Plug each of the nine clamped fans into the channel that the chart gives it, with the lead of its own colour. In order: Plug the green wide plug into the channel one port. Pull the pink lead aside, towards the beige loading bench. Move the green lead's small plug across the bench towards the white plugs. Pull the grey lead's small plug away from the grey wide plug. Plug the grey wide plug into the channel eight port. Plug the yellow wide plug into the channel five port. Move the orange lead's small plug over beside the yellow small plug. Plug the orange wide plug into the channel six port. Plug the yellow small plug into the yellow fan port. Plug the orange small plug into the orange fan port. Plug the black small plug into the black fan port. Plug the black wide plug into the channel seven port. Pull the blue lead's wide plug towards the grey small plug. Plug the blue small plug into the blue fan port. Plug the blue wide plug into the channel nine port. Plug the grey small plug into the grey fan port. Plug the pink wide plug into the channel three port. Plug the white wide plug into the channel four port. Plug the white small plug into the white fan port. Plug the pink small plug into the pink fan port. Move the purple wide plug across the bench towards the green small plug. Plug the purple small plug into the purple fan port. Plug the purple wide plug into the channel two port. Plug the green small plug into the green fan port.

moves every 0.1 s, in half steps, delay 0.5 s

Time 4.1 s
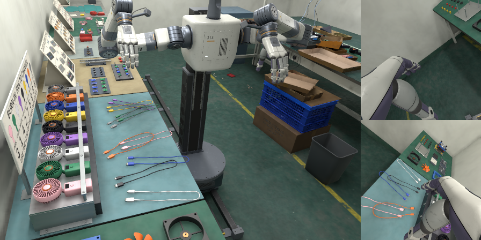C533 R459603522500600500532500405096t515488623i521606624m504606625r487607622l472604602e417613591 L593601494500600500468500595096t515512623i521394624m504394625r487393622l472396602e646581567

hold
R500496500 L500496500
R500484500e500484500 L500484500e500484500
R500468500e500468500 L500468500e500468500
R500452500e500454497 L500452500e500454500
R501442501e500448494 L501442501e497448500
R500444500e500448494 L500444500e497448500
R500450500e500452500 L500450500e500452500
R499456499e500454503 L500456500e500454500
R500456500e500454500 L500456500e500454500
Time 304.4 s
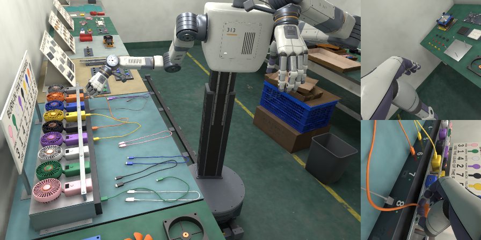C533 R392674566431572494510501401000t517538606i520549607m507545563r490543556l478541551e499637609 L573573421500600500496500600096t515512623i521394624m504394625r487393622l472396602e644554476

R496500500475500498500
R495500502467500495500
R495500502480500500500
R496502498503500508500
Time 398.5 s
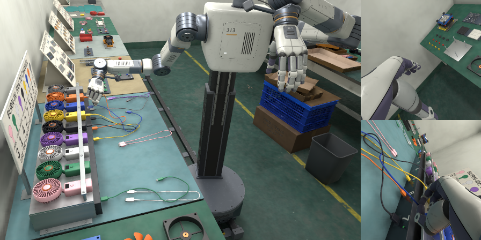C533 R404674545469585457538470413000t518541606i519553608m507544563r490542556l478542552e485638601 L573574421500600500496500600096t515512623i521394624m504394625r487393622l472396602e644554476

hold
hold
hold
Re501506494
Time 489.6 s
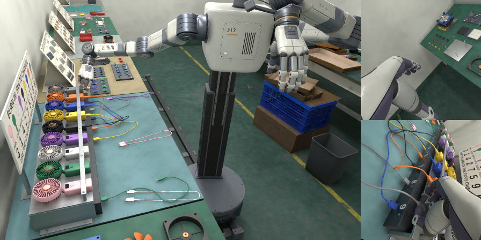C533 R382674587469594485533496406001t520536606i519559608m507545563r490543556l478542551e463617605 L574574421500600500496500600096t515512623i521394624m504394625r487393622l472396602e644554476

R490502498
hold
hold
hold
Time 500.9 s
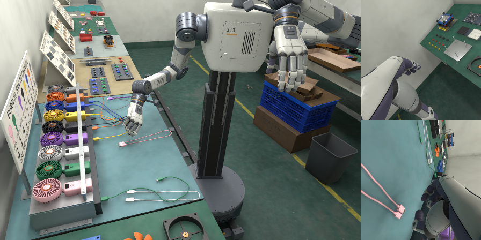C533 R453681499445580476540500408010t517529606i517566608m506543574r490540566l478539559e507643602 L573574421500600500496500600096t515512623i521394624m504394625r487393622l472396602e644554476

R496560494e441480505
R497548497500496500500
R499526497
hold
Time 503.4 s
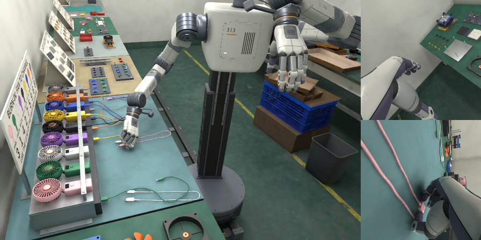C533 R448698497446580473544500410013t517527606i518566607m506544574r490540566l478539559e489637604 L573573421500600500496500600096t515512623i521394624m504394625r487393622l472396602e644554476

Ri499503502
Rt501505500i500496501
hold
R495508496i501495500
Rt501504500i501495500
R496508500
Rt500499500i500496501
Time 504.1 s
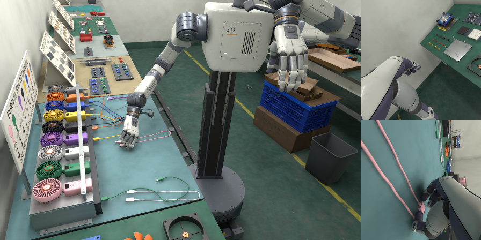C533 R448698497446580473544500410012t517527606i517565607m506544574r490540566l478539559e488637604 L573573421500600500496500600096t515512623i521394624m504394625r487393622l472396602e644554476

Rt501500499i500498499
Rt501507497i501493497m500500497r500500497l501500498
Rt502513494i502488494
Rt502514494i503486494m500500497r500500497l501500497
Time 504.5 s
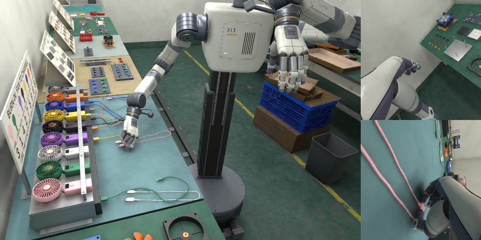C533 R448698496446580473545500410006t517531606i518561607m506544574r490540566l478539559e488637604 L573574421500600500496500600096t515512623i521394624m504394625r487393622l472396602e645554476

Rt502514493i503486493m500500497r500500497
Rt502514493i501486493m500500497r500500497l500500498
Rt502515492m500500497r500500497l500500498
Rm500500497r500500497l500500498
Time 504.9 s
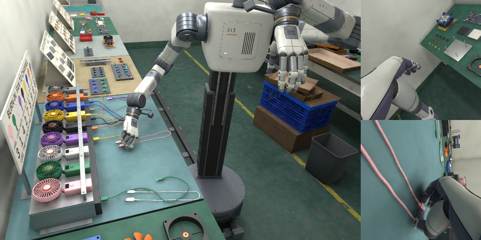C533 R448698496446580473544499410004t517532605i518560606m506544573r490540565l479539558e488637604 L573574421500600500496500600096t515512623i521394624m504394625r487393622l472396602e644554476

hold
Ri494489494m500500497r500501497l500501498
hold
hold
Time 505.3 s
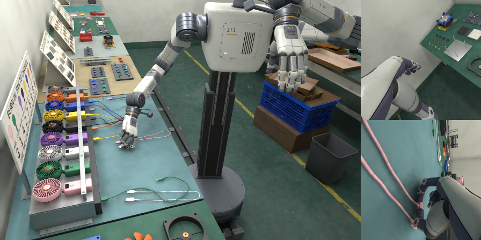C533 R447697495446579472544498410003t516533606i527558607m506544569r490540561l479540555e488637604 L573574421500600500496500600096t515512623i521394624m504394625r487393622l472396602e644554476

Ri502485492m500501498r500501499l500501499
hold
R496506498
R497502501t501514492r499501499l500501499
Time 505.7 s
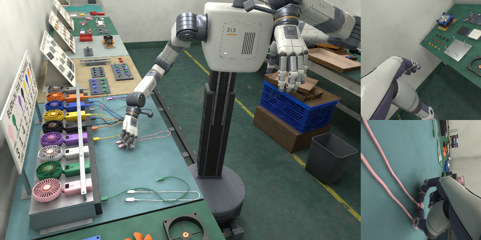C533 R448697496447580472544498410003t516533606i521559607m506544565r490540558l479540553e488637604 L573574421500600500496500600096t515512623i521394624m504394625r487393622l472396602e644554476

R499494502
R499486502
R500474500t501513493r500501499
R501464498t500508496i500490494
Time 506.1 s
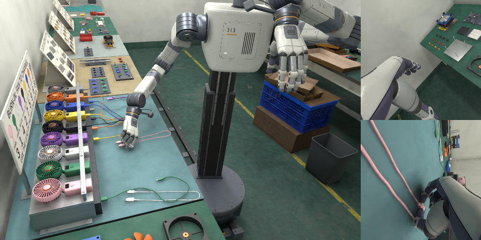C533 R448698496446580473544499410004t517533606i520560607m506545563r490541557l478541552e488637604 L573574421500600500496500600096t515512623i521394624m504394625r487393622l472396602e644554476

R501470498t500505498i500493496
hold
Rt500505497
R500500500
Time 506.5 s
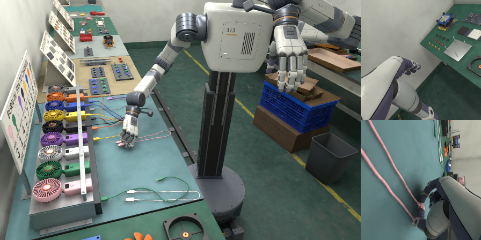C533 R447696497446580473544500410003t516533606i520559608m506545563r490542556l478542551e488637604 L573574421500600500496500600096t515512623i521394624m504394625r487393622l472396602e644554476

hold
R502500490500502500500
R505500463499506497500e522538464
R507502433497510497500
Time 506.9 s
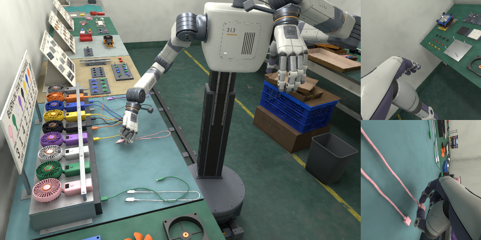C533 R447691497446580473544500410004t515533606i520559608m506545563r490543555l478542551e488636605 L573573421500600500496500600096t515512623i521394624m504394625r487393622l472396602e644554476

R510502408495514496500e529568414
R505504398495516496500e511560404
R494502393495518496500i500492495e506554396
R477504398495518496500t501507497i501490494e503544394
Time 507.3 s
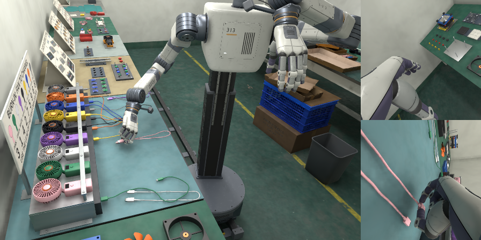C533 R448691496446580473544500410004t515533606i520560608m506545563r490543555l478542551e488636605 L573573421500600500496500600096t515512623i521394624m504394625r487393622l472396602e644554476

R458506407493516495500t501508496i502488493e493532396
R446508424495512496500t501510495i502486491e478518414
R442508448t501512494e468504438
R454508471t501513493e469496465
